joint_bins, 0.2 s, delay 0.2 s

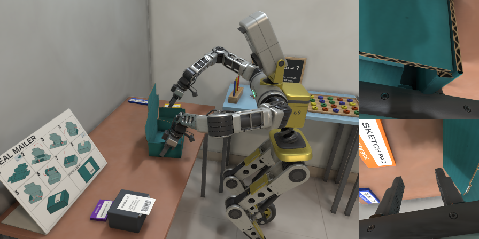R joints 109 44 -110 107 -107 67 -111, 531 -182 878, 50 -1 -87, 1 100 -1, 50. L joints 100 39 -117 104 63 -58 76, 533 165 784, 48 0 -88, 0 100 0, 9. Torso joints 284. Base. Camera 361 1294 1565, 7 -88 -47, -100 -8 0

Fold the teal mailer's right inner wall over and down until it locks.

126 120 129 126 126 129 134 148 128 128 128 128 128 128 128 15 128 128 128 128
